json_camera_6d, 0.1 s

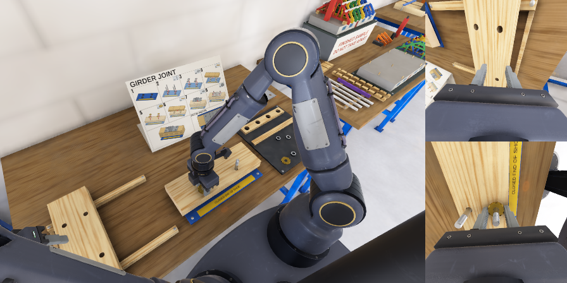R -34 160 783, -3 65 76, 61 62 -50, 36. L -426 283 612, 24 33 91, -77 63 -2, 42. Base. Camera 760, 3 -65 -76
{"right": {"position": [-0.034, 0.160, 0.783], "rotation": [0.794, -0.446, 0.413, 0.607, 0.616, -0.503], "gripper": 0.036}, "left": {"position": [-0.426, 0.283, 0.612], "rotation": [0.585, 0.701, -0.407, -0.774, 0.632, -0.024], "gripper": 0.042}, "base": [0.000, 0.000, 0.000]}

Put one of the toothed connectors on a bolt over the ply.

{"right": {"position": [-0.034, 0.160, 0.784], "rotation": [0.794, -0.446, 0.414, 0.608, 0.614, -0.503], "gripper": 0.049}, "left": {"position": [-0.426, 0.283, 0.612], "rotation": [0.585, 0.701, -0.407, -0.774, 0.632, -0.024], "gripper": 0.042}, "base": [0.000, 0.000, 0.000]}
